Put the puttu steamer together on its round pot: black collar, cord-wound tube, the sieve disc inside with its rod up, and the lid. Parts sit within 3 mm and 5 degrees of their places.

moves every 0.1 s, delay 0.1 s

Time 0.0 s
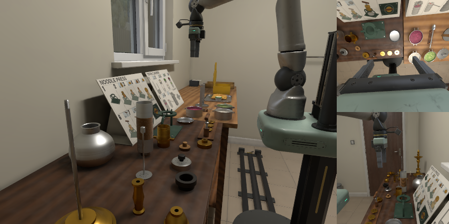C515 R533498517500600500530500595110e613426477

hold
B500503500
B500511500
B500522500
B500534500
B500543500
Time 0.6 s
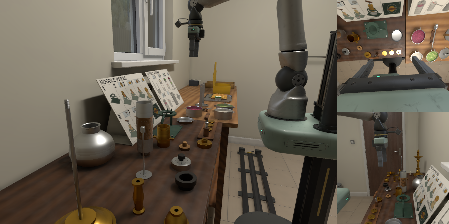C515 R531498513500600500530500595110e611426472

B500551500
B500558500
B500562501
B500564501
B501565500
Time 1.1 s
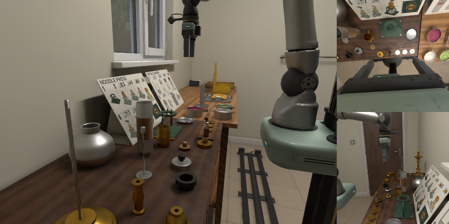C515 R521498481500600500530500595110e603426445

B501564500
B500561500
B500556500
B500549500
B500541500
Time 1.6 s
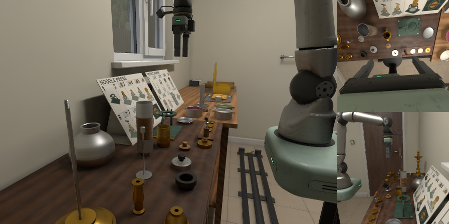C515 R512498452500600500530500595110e592426412

B500531500
B500521500
B500510500
hold
hold
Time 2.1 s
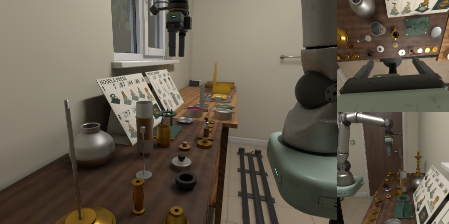C515 R507498437500600500530500595110e587426397

hold
hold
hold
R501508494500500500472
R501517487
R502526479
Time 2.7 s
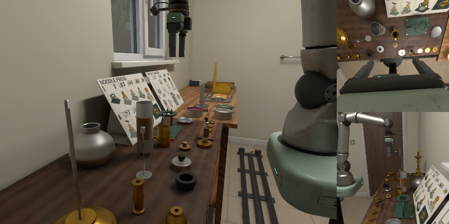C515 R507500437500600500530500595108e588426397

R503534473
R503538470
R503538469
R504539469
R504539469
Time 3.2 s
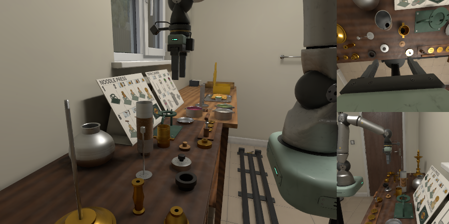C515 R508518422500600500530500595082e588426396

R503539469
R503539469
R503539469
R503539469
R504539469
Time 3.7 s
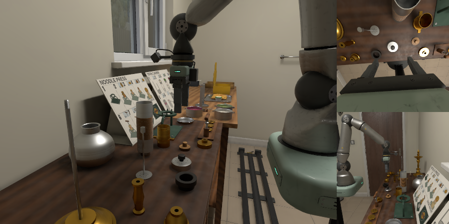C515 R510540405500600500530500595082e582427392

R504539469
R503539469
R503538469
R503535472
R502530476
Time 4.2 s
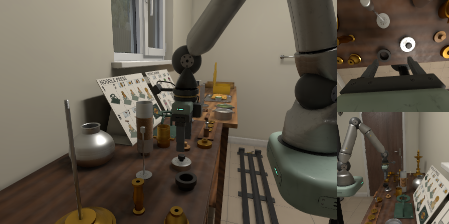C515 R511560389500600500530500595082e568432386

R502523482
R502516487
R501508494
R500502498
hold
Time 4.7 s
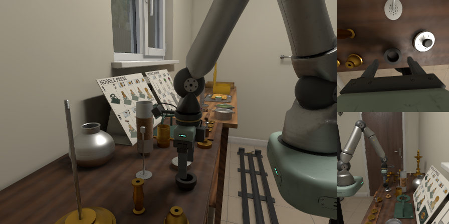C515 R512573379500600500530500595082e559437381

hold
R500511500
R500521501
R500522500
R500517500
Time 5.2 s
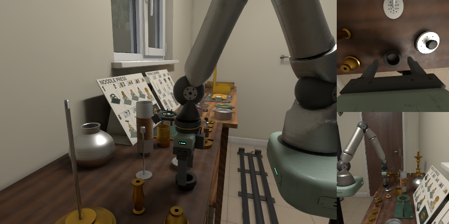C515 R512578379500600500530500595082e555439380

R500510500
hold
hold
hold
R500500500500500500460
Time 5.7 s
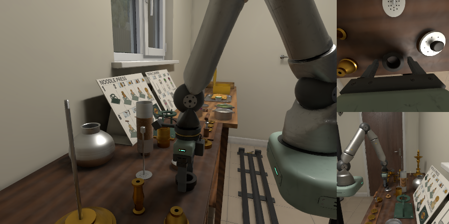C515 R512583378500600500530500595082e551442380

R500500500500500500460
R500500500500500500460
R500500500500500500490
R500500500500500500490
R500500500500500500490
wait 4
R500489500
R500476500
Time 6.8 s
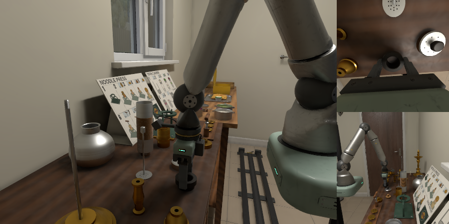C515 R512582378500600500530500595058e551442380

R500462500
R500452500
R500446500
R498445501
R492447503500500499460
